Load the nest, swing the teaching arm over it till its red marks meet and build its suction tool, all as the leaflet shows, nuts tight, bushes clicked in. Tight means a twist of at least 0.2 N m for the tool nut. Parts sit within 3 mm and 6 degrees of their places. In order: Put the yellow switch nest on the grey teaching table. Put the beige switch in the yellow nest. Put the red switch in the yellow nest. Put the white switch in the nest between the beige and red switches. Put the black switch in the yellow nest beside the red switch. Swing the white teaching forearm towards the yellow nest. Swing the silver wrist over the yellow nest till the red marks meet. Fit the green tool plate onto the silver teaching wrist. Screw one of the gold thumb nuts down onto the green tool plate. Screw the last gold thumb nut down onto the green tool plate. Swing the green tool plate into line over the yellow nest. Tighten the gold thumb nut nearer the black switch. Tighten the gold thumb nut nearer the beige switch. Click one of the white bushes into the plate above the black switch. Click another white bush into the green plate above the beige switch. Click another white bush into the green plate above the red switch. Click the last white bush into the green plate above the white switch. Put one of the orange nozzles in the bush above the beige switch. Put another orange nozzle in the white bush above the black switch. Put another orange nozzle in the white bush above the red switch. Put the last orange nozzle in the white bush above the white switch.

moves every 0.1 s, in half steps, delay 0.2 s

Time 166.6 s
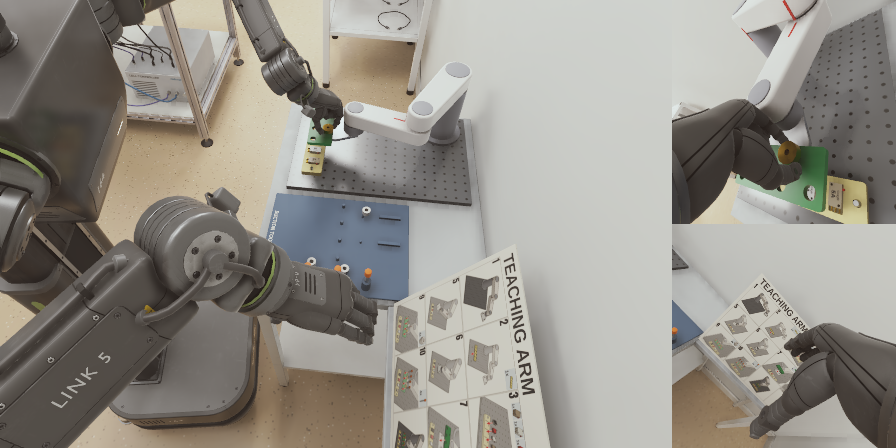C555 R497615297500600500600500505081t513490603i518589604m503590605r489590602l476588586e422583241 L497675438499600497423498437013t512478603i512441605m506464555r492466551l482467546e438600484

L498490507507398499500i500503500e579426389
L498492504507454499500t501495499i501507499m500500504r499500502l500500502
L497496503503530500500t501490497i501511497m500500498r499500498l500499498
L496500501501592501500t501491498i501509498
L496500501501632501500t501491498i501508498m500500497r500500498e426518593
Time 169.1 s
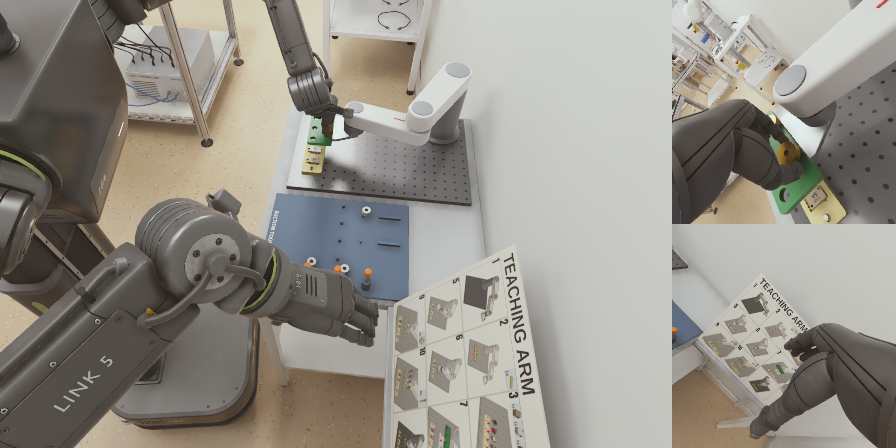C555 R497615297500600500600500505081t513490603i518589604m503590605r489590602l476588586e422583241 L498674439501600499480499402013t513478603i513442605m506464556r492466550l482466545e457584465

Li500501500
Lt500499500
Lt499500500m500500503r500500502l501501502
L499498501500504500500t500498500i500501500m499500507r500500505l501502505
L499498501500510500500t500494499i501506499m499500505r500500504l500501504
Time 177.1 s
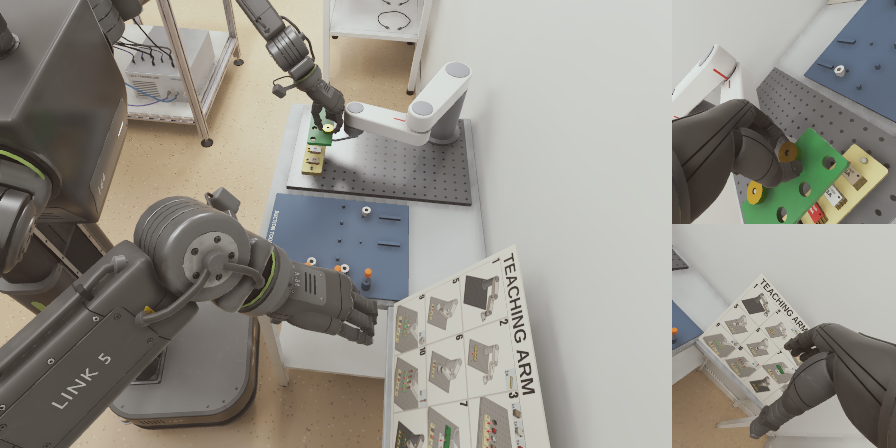C555 R497615297500600500600500505081t513490603i518589604m503590605r489590602l476588586e422583241 L498674439498600501405498531011t514477604i513443605m506464555r492467549l482467544e427596490

L499496501500368497500e552530476
L499498499500348494500
L500494497500352494500e603496443
Re500498500 L500494497502362496500i500501500e627440415
L500492503504366499500e639392384
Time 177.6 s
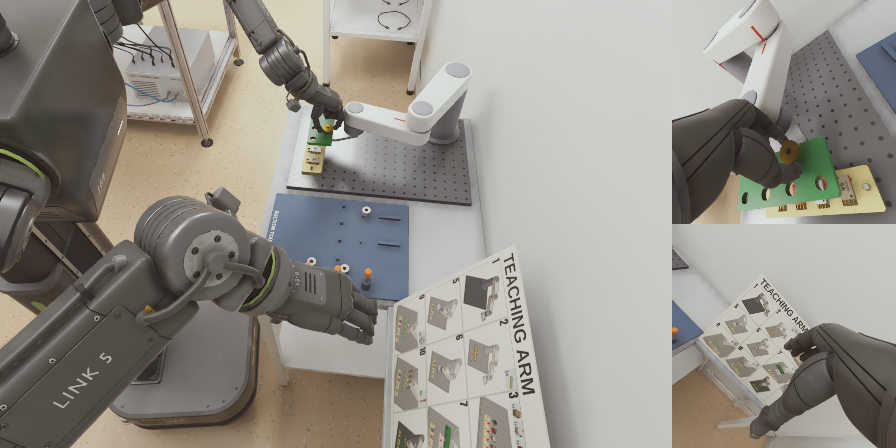C555 R497615297500600500600500505081t513490603i518589604m503590605r489590602l476588586e422584241 L497675439498600500403498475013t512478604i512441605m506464556r492467551l482467545e431601488

L500494506506358500500t500499500e636380356
L498494507508366500500i500503500e608404364
L498492504507404499500
L498492504i500502499
Lt500499499
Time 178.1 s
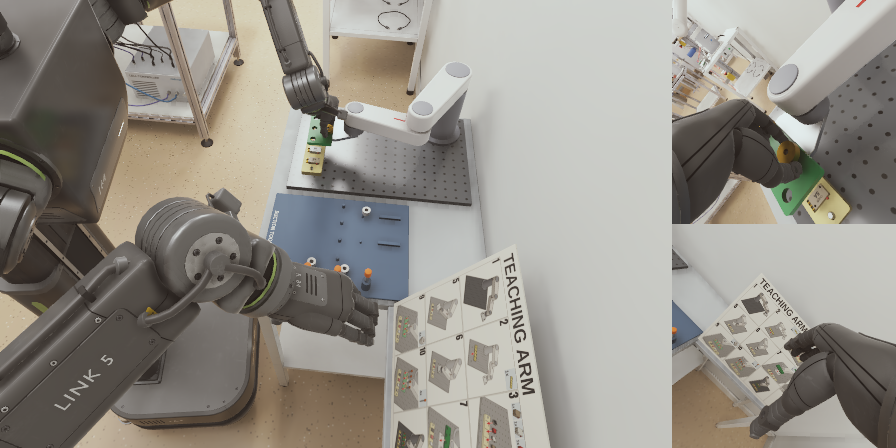C555 R497615297500600500600500505081t513490603i518589604m503590605r489590602l476588586e422584241 L498675438500600498472498404013t512478604i512441605m506464556r492467551l482467545e455586468

hold
Li500502500
Lt500501500i500500501m499500507r500500505l500501505
L499500501501504501500i500498501
L499500501501512501500t501495500i501503500m500500504r500499503l500500503e502492496
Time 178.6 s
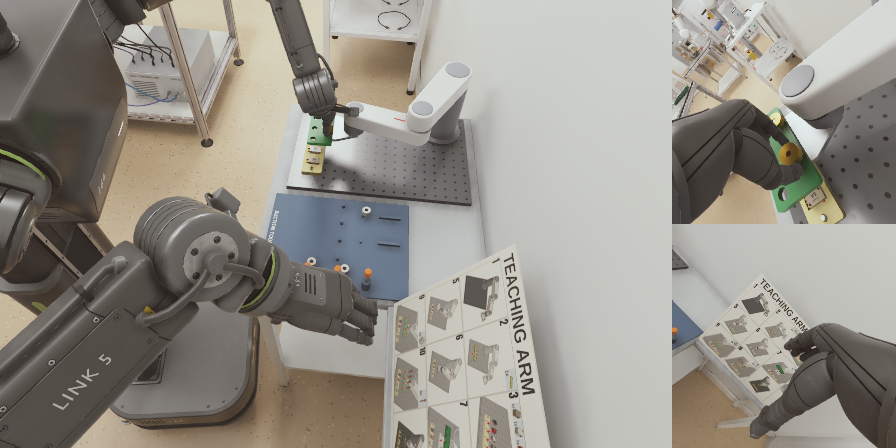C555 R497615297500600500600500505081t513490603i518589604m503590605r489590602l476588586e422584241 L498674439500600500487500401013t512479604i512443605m506464556r492467551l482467546e459583462

L497500500500550500500t501490498i501509498m500499498r500499499l501499499
L497498500500594500500t501488497i501511497m500500497r500500497
L494500500499632501500m500500497l501500498e437500576
L494498500499650501500t500488497i501509497m500500497r500500498l500500498e398536619
L496498501499658501500i502509498r500500498l500500498e367568638
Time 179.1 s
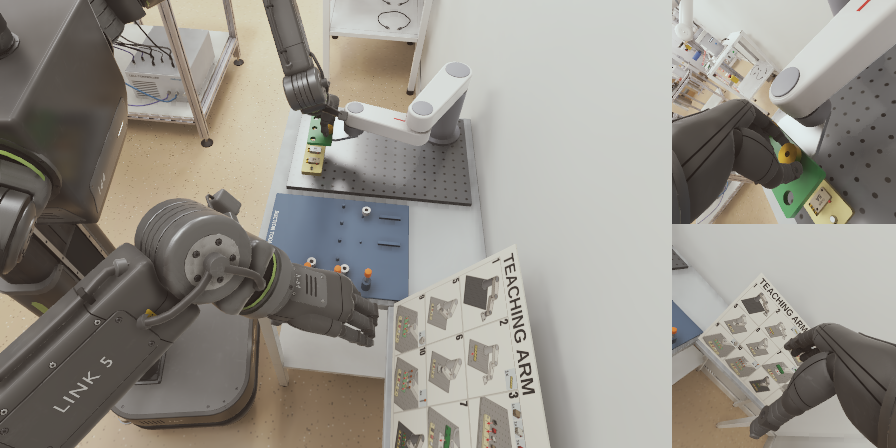C555 R497615297500600500600500505081t513490603i518589604m503590605r489590602l476588586e422584241 L498674439500600500457500410011t513477604i513445605m505464559r492466553l483467548e458581463

L497496506499660499500t499490498i502511498m500500497r500500498l500500498e350586627
L500496508499656496500i502512497r500500498l500500498e358580600
L501496507499652496500i502511497e395544561
L503496506499618493500t500496499i501505499e436520534
L503498506497566491500t500500499i500499500m500500501r500500501l500500501
